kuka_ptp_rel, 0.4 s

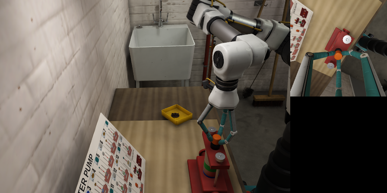R joints 113 5 -90 114 109 -83 -72, 379 165 236, 0 1 -100, -100 -2 0, 20, tips 0 -18 198, 14 9 199, -13 8 199. Torso joints 337. Camera 560 731 788, 7 -83 -56, -100 -5 -5

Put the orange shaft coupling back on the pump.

PTP_REL {A1 0.00, A2 -0.25, A3 -0.89, A4 -0.10, A5 -0.30, A6 0.79, A7 -0.10}
GRIP(4.8)
